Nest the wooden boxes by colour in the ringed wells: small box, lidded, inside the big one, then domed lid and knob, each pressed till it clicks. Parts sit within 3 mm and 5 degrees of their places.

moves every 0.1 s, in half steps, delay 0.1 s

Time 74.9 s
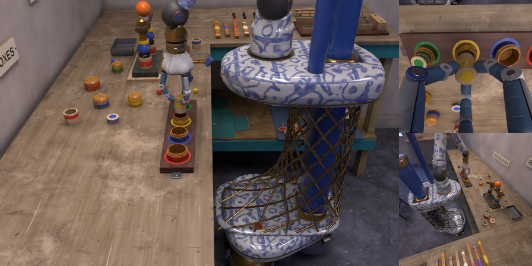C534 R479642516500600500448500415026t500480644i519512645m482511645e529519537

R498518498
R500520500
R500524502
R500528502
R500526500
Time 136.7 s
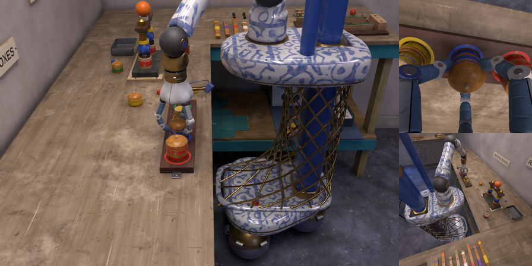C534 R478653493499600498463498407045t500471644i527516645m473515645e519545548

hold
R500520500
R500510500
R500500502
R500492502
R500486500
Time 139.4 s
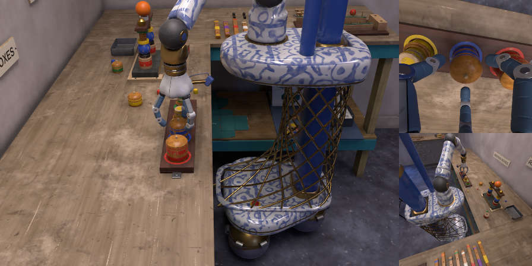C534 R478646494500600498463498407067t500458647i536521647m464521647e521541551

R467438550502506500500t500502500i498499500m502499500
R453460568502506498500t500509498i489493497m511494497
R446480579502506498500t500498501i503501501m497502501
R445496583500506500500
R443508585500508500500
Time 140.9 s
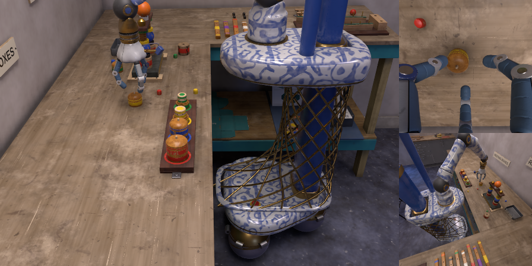C534 R439648552501600500448500415060t500462647i533519647m467519647e500537576

R497510506e499506492
Re502502496
R500498500
hold
R500502500
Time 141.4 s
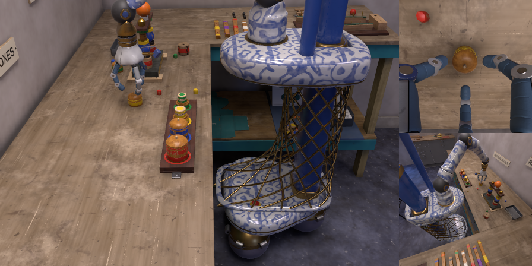C534 R438650554500600500448500415060t500462647i533519647m467519647e499538575

R498518502
R496536502
R496542500
R500540500
R502530500
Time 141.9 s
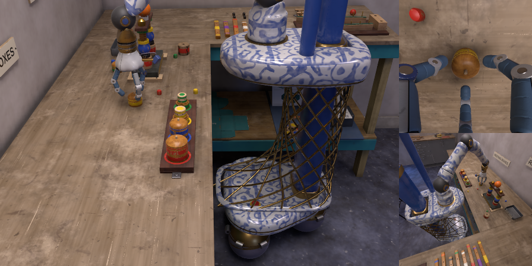C534 R437658554500600500448500415060t500462647i533519647m467519647e496543574

R500520500
hold
hold
Rt500503500i497498500m502499500
Rt500509500i492496500m507496500
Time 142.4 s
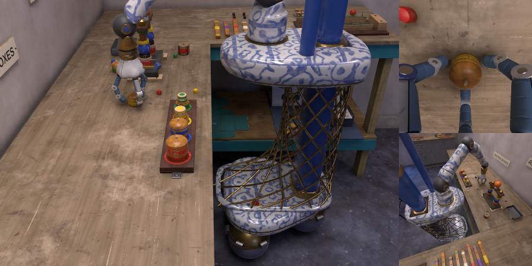C534 R438662554500600500448500415060t500462647i533519647m467519647e495545574

Rt500512500i490494500m510494500
Rt500505498i493496498m507496498
Rt500518493i477487489m523487490
Rt500531484i462478474m537479475
R500498500t500538478i456475464m544475465
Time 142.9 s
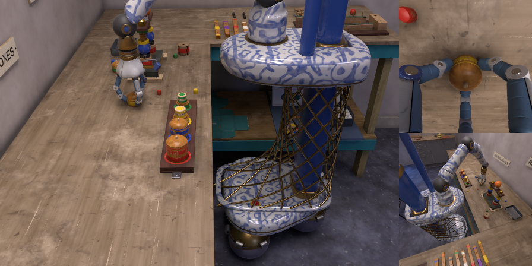C534 R438662554500600500448500415041t500471646i524514646m475515646e495545574

R508488495m543475465
R517476486i458476465
R536464466
R553454450t500535479
R564452440
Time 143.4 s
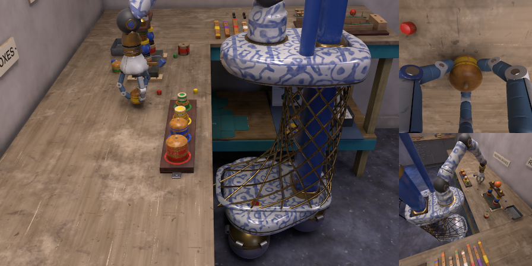C534 R445654547500600500448500415040t500473645i524514645m475515645e502538572

R571454436
R573458433
R571464434
R573468431
R573472431
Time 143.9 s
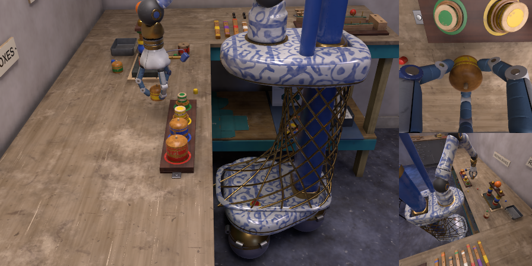C534 R463644530500600500447500415040t500473645i524514645m475515645e514531567

R569480436
R560492445
R540506463
R518514482m542473465
R505510493500502500500
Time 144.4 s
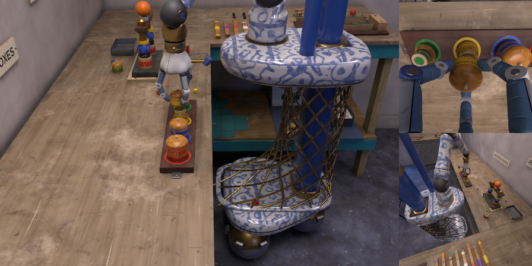C534 R478642516500600500447500415040t500473645i524514645m475515645e524529561

R502504498
hold
hold
R500508500
R504516500
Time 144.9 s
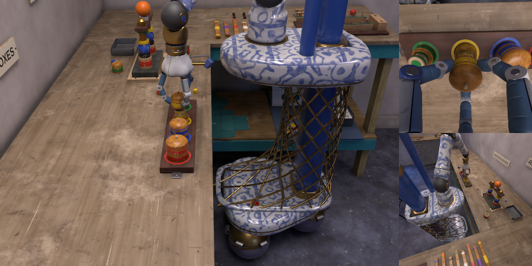C534 R478643515500600500447500415040t500473645i524514645m475515645e524529561

R502522500
R500526502
R500526502
R502524500
R500518500
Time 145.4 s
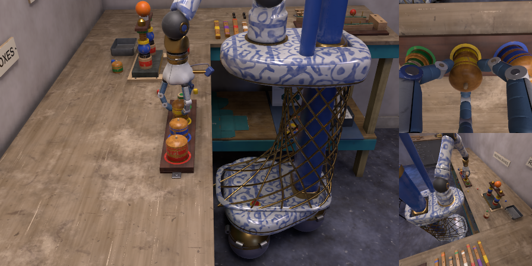C534 R479650515500600500447500415040t500473645i524514645m475515645e522533558

R500514500
R500514500
R500514500
R500516500
R500518500e503510488
